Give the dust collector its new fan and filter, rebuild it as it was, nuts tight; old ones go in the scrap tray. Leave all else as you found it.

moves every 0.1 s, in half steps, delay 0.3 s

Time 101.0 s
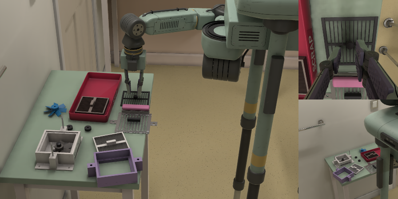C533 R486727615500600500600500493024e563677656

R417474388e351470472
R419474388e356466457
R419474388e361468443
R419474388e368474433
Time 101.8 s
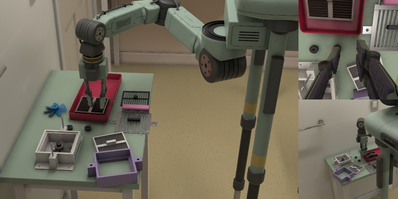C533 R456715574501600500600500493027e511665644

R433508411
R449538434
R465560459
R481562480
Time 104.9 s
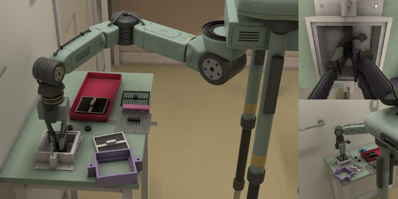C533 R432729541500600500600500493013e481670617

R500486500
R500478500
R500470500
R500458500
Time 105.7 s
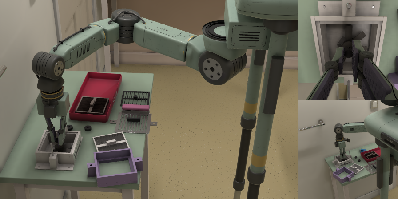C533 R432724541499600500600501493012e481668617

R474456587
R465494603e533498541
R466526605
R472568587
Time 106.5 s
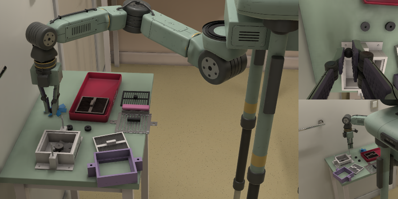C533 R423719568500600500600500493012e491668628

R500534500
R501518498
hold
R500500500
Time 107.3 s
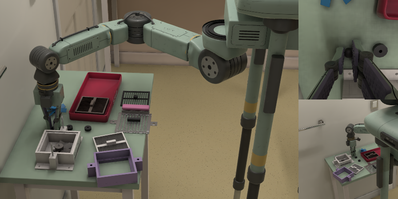C533 R422736571500600500600500493012e491675629

hold
hold
R500498500
R500492500
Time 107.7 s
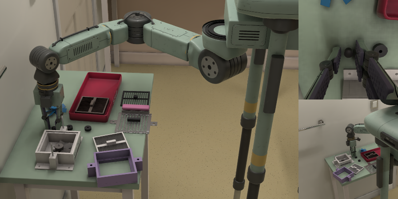C533 R422736571500600500600500493024e491675629

R500478500
R500458500
R501428498e500464498
R504402491500500500515e499446494
R506394476e492444485
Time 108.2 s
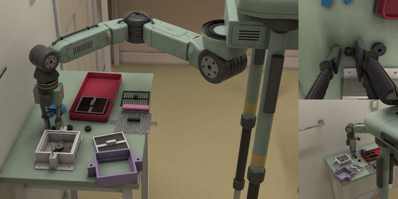C533 R422734571500600500600500493024e491674629

R512402458e486448477
R520438438e481466472
R526476420e476484469
R530518404e468504462
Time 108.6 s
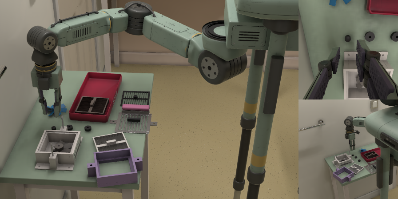C533 R423716569499600500600501493031e491665628

R533546397e465514459
R527568417
R518574446
R508564475
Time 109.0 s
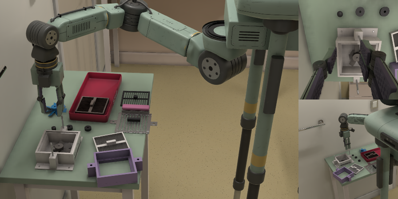C533 R428709553499600500600501493039e486660622

R502542491
R500518500
R500506502
hold
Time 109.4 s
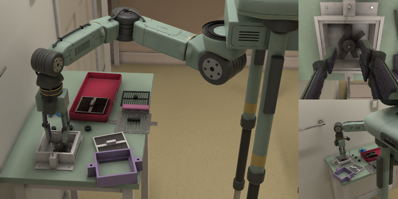C533 R432724540500600500600500493039e481668616

hold
R500508500
R500518502
R500524502e500504500
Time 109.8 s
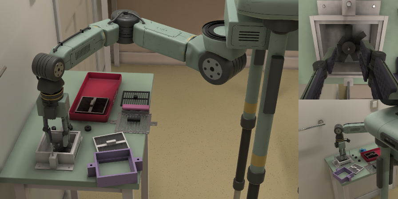C533 R432726541499600500600501493039e481668617

R498522500
R500516500
R500510500500500500479
hold
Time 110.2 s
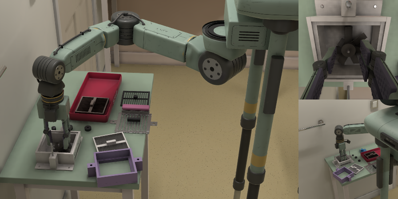C533 R432729541500600500600500493039e481670617

hold
R500500500
hold
hold
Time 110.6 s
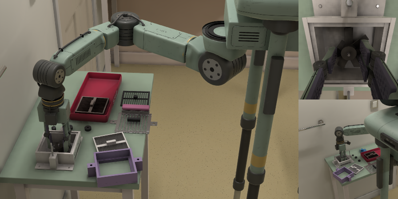C533 R432731541500600500600500493033e481670617

hold
R500500500500500500493
R500498500500500500504
R500482500
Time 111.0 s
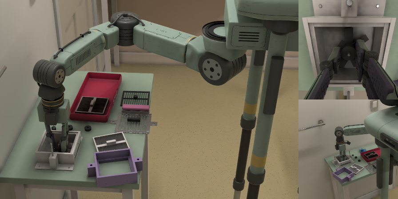C533 R432731541500600500600500493024e481670617

R500464500
R500446500
R500436502
R503418512e507456502
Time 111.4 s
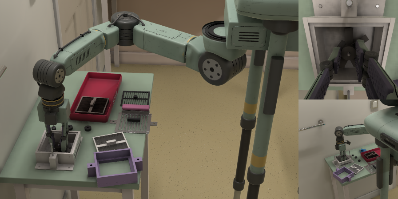C533 R432729541499600500600501493024e481669617

R507410527e518450516
R514424558e534462537
R523456587e552486561
R528488615e568504578
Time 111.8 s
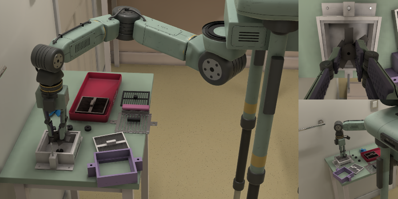C533 R432717542499600500600501493024e482664617

R534506632e583516587
R536518639e593518585
R535518636e594518574
R536520639e596520565
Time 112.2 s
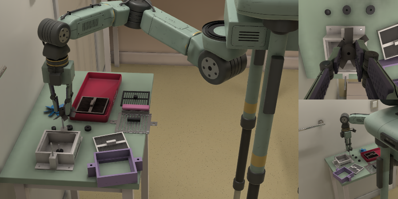C533 R437706562499600500600501493024e497661633

R533518636e596524557
R533518636e594522547
R534518638e596518540
R535522636e590516532
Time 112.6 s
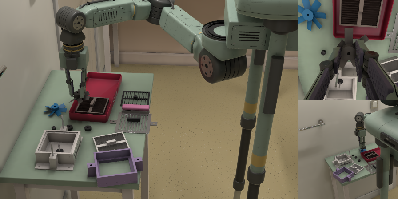C533 R443709586499600500600501493024e512664644

R533528628e580520524
R524542599
R517560568
R508572531
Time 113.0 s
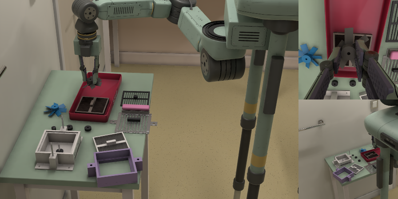C533 R451714615499600500600501493024e531668653

R503570512
R500550500e502522500
R500530498e498508499
hold
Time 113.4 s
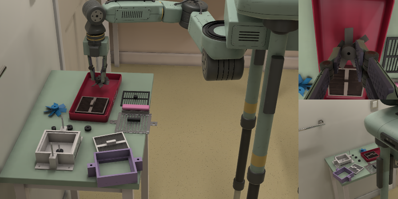C533 R455725630500600500600500493024e541675655

R500504498
hold
hold
R500502500500500500512
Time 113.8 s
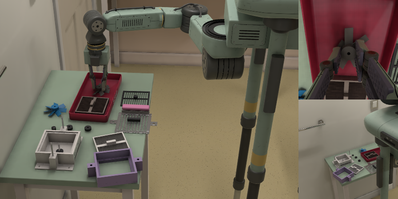C533 R454732630500600500600500493024e541678655

hold
hold
hold
hold
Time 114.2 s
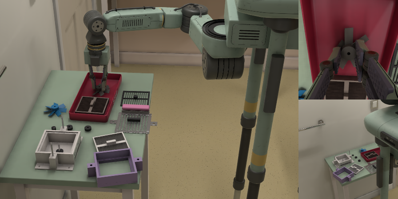C533 R454732630499600500600501493024e541678655

hold
R500498500
R500496500
R500482500
R500462500
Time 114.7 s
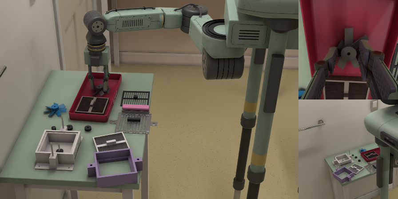C533 R454732630499600500600501493036e541678655

R492448492
R476450477
R450464455500500498503
R424484434
